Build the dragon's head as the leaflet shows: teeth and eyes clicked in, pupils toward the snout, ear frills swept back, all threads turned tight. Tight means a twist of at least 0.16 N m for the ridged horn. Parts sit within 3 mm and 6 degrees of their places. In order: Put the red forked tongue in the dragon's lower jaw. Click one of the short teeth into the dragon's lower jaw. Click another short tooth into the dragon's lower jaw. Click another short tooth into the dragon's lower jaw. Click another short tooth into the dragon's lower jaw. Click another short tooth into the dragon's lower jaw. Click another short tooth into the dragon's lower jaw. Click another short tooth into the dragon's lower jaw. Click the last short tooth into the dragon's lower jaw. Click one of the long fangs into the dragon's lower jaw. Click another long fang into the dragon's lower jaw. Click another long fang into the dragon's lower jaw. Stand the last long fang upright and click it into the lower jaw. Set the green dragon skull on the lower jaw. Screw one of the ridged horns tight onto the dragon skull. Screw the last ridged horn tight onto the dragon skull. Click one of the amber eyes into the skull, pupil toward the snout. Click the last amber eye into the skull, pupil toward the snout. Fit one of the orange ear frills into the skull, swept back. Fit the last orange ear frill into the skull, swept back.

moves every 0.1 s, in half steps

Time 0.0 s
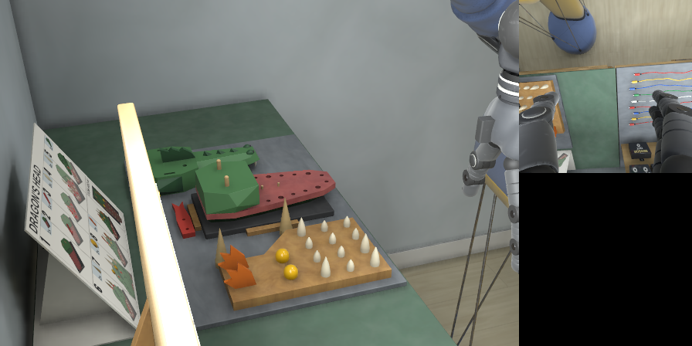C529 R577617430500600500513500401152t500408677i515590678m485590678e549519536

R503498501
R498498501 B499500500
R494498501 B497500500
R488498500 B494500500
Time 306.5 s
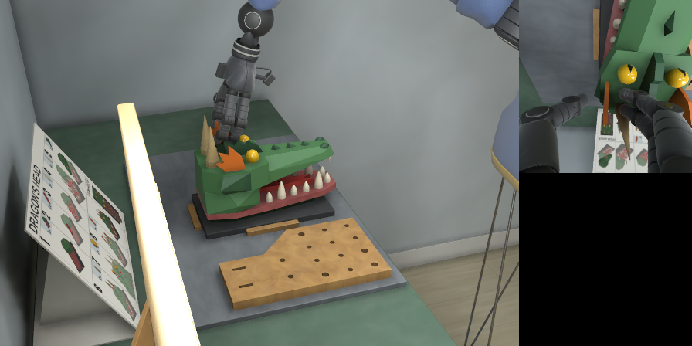C529 R472650576466594490528500404059t500455677i515534678m485538678e547546679

Rt500488500i500528500m500521500
Ri500528499m500519499
Ri500529498m500516499
Ri500529497m500516499
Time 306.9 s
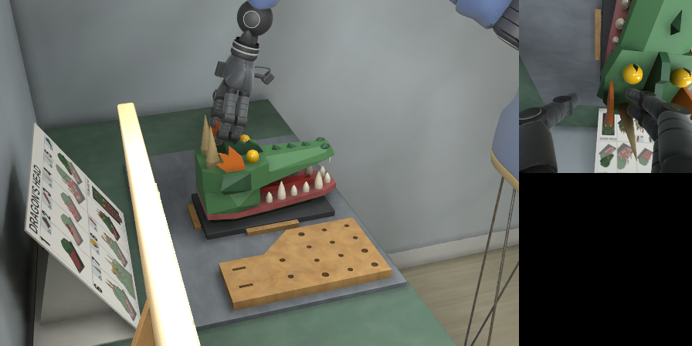C529 R472650577467594489528499404082t500444677i515545679m485551678e548546679

Ri500529497m500515499
Ri500529496m500514499
Ri500528496
R508492486i500528496
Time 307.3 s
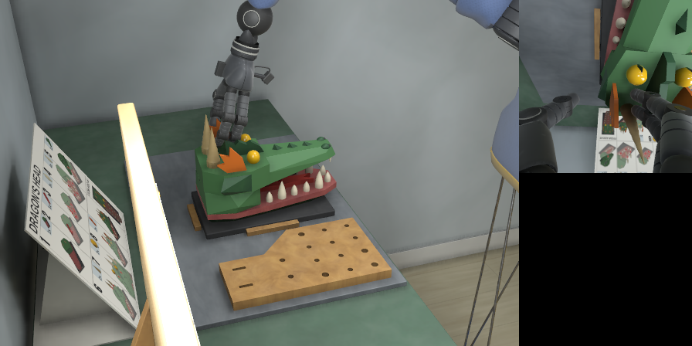C529 R472649577467594489528498404089t500443677i515552678m485558678e548546680

R508478486i500527496m500508499e501484490
R508458486
R510430485m500504500
R515418486503500498500m500495501
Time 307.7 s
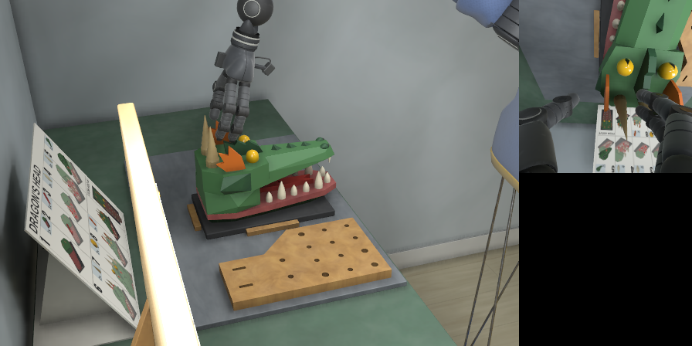C529 R473642575467594489528499404102t500443677i515570676m485565677e549541678

R523412488505500492500i500496501m500491501e517456485
R538414486505500485500i500482503e515448475
R556422480507500477500i500480503m500495500e522424454
R567428476509500472500e526406435
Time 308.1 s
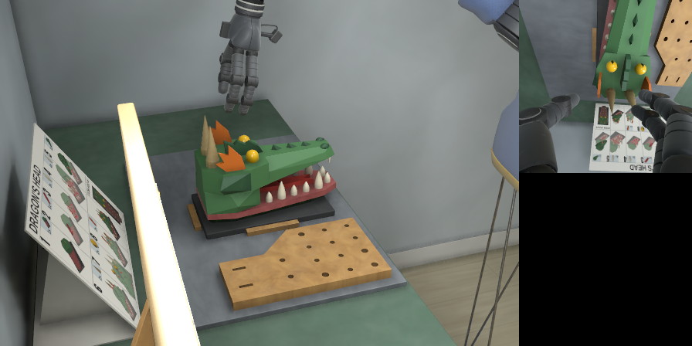C529 R480625572476597492528499404094t500443677i515562678m485557678e554529673

R571434471510500471500i500494501e529406427
R570442472511500472500i500497500m500499500e524420432
R559454478509502476500e527432440
R548462483505502481500e523450456
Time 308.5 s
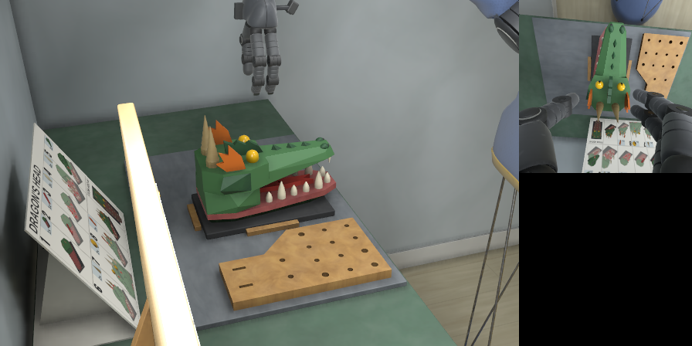C529 R494613567494600499528500404091t500443677i515556678m485556678e560511659

R537470487503500486500
R527478491
hold
hold
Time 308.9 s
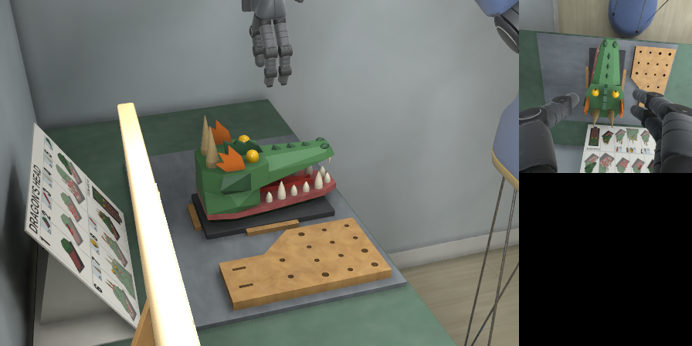C529 R500609566499600500528500404090t500443677i515556678m485556678e563506656

R503498498
hold
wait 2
R505496497
hold
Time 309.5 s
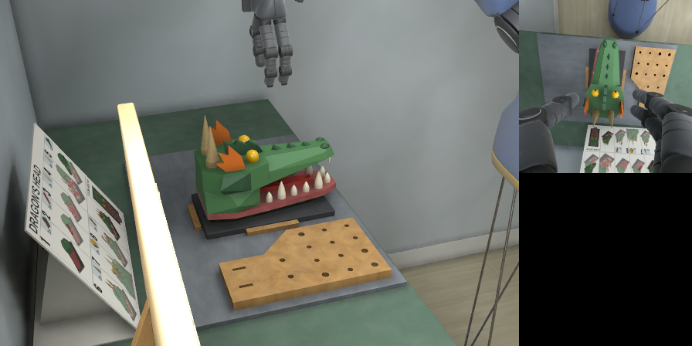C529 R500609566500600500528500404090t500443677i515556678m485556678e563506656

hold
hold
hold
hold
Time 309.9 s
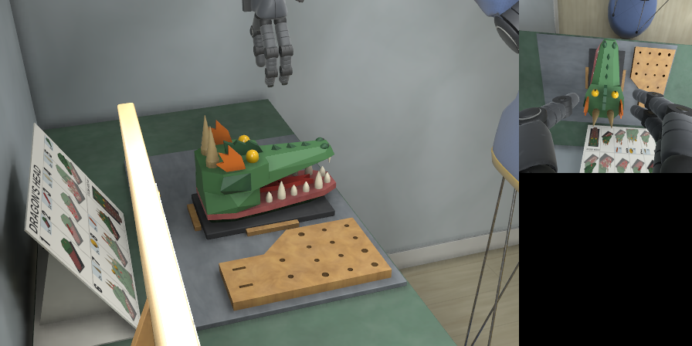C529 R500609566500600500528500404090t500443677i515556678m485556678e563506656

hold
hold
hold
hold
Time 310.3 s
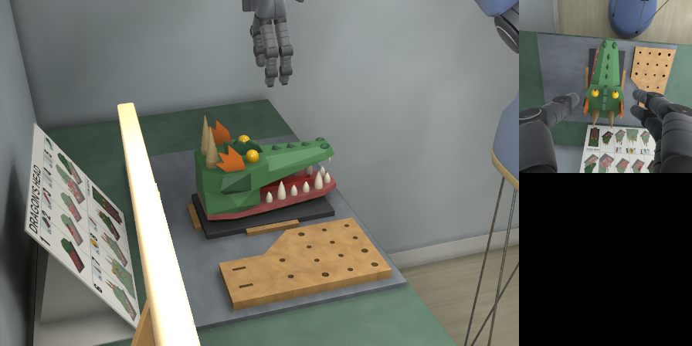C529 R500609566500600500528500404090t500443677i515556678m485556678e563506656

done
